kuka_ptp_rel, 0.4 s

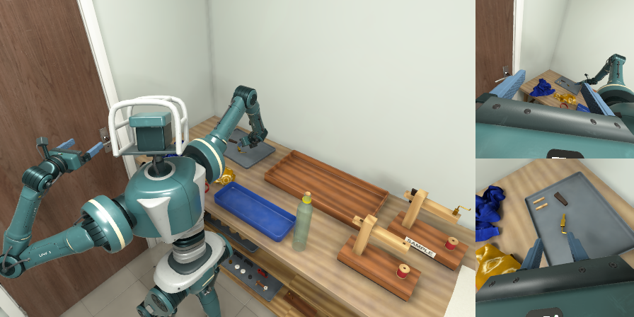R joints -8 124 -80 99 -93 -41 37, 236 -684 942, 69 -22 -69, -31 -95 -1, 48. L joints 55 45 2 143 -83 67 25, 303 103 1326, 41 -91 -7, -91 -41 6, 110. Torso joints 417. Base. Camera -690 435 1944, 52 -60 -61, -76 -65 -1

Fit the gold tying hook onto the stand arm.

R: PTP_REL {A1 -1.17, A2 -11.36, A3 14.76, A4 -6.15, A5 28.28, A6 16.87, A7 -20.57}
L: PTP_REL {A1 -0.11, A2 0.00, A3 0.10, A4 0.01, A5 0.05, A6 0.01, A7 -0.06}
